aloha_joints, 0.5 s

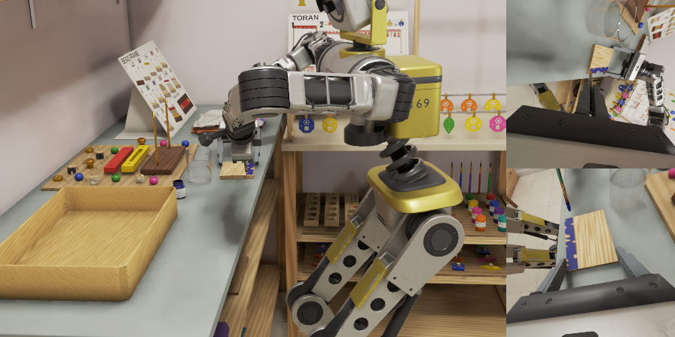R joints 85 99 -113 115 -47 52 -92, 300 -301 17, 13 73 -67, 98 -18 0, 89. L joints 102 26 -114 119 -70 20 66, 309 -89 100, -13 -75 -65, -11 -64 76, 5. Torso joints 317. Base. Camera 506 1539 591, -13 -94 -31, -99 14 -4
[1.781, 0.453, -1.989, 2.085, -1.220, 0.352, 1.152, 0.05, 1.476, 1.725, -1.965, 2.013, -0.817, 0.906, -1.600, 0.81, 0.317, 0.000, 0.000, 0.000]

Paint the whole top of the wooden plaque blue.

[1.900, 0.379, -1.872, 1.871, -1.035, 0.728, 1.088, 0.00, 1.476, 1.725, -1.965, 2.014, -0.819, 0.905, -1.599, 0.72, 0.317, 0.000, 0.000, 0.000]
